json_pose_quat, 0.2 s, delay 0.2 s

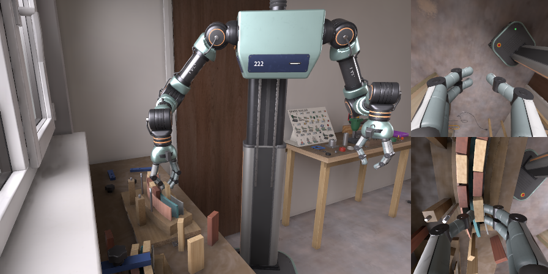R 349 -406 938, -3 3 -100, -59 80 4, 11, tips 0 -15 145, 12 13 147, -12 13 147. L 305 298 1018, 0 0 -100, -75 -66 1, 23, tips 0 21 145, 12 -19 146, -12 -19 146. Base. Camera 1169 -206 1320, -97 -7 -25, -7 100 -1
{"right": {"position": [0.349, -0.406, 0.938], "rotation": [0.010, 0.313, -0.949, -0.019], "gripper": 0.011, "thumb": [0.000, -0.015, 0.145], "index": [0.012, 0.013, 0.147], "middle": [-0.012, 0.013, 0.147]}, "left": {"position": [0.305, 0.298, 1.018], "rotation": [0.003, 0.912, -0.411, -0.001], "gripper": 0.023, "thumb": [0.000, 0.021, 0.145], "index": [0.012, -0.019, 0.146], "middle": [-0.012, -0.019, 0.146]}, "base": [0.000, 0.000, 0.000]}

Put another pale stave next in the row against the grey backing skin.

{"right": {"position": [0.348, -0.408, 0.919], "rotation": [0.010, 0.309, -0.951, -0.015], "gripper": 0.000, "thumb": [0.000, 0.001, 0.138], "index": [0.012, -0.001, 0.142], "middle": [-0.012, 0.000, 0.141]}, "left": {"gripper": 0.024, "thumb": [0.000, 0.022, 0.145]}}
